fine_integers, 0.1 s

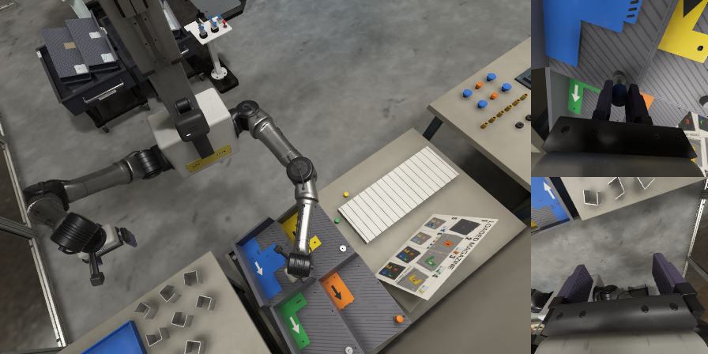R 420 -361 572, 0 0 -100, 0 -100 0, 94. L 684 95 195, 0 0 -100, -12 99 0, 23. Base. Camera 826 -15 1385, -42 15 -89, 48 88 -8
41958,-36087,57186,31403,-13,1,9400,68392,9451,19480,1811,-31317,7,2272,0,0,0

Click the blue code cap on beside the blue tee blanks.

41950,-36023,57162,31417,-11,5,9400,68626,9171,19132,1541,-31336,-5,0,3,15,1
